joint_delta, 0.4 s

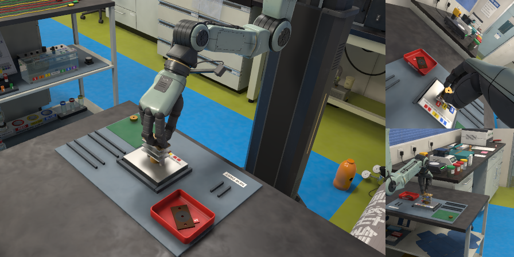R joints 1 1 105 8 -69 -13, 578 36 114, 0 0 -100, 98 20 0, 13, tips 17 38 148, 31 69 149, 7 72 150, -14 51 68. Torso joints 762. Base. Camera 1066 584 641, -61 -56 -56, -71 70 8

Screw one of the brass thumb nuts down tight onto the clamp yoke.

R413495507275479860487t506514496i498492497m500490496r500501499 B500500500
